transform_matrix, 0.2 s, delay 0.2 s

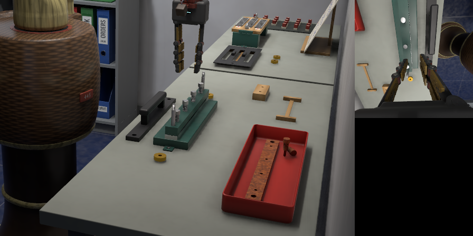R 500 76 147, 1 1 -100, -97 -23 -1, 36. Base. Camera 1203 -1257 574, -45 82 -36, 87 49 5
matrix: 0.229 -0.973 0.010 0.500 -0.973 -0.229 0.008 0.076 -0.005 -0.012 -1.000 0.147; gripper: 0.036
base: 0.000 0.000 0.000

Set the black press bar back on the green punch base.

matrix: 0.229 -0.973 0.008 0.469 -0.973 -0.229 0.004 -0.009 -0.002 -0.008 -1.000 0.126; gripper: 0.046
